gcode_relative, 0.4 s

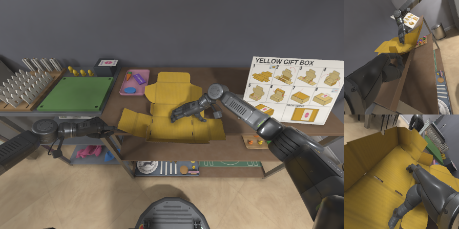R 505 -79 817, 1 3 -100, -3 100 3, 96, tips 15 -37 106, 21 130 107, 4 130 109, -13 131 104, -31 124 85. L 413 294 838, 19 -36 -91, -41 81 -41, 0, tips 32 -78 95, 29 -109 122, 5 -40 64, -10 -38 59, -22 -37 54. Base. Head 0 49. Camera 81 2 1396, 64 0 -77, 1 -100 0

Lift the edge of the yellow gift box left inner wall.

T1 M100 (middle) -0.1 1.2 -0.5
T2 G91 G1 X9.3 Y-46.5 Z61.4 A7.1 B3.4 C-10.0 S0.0
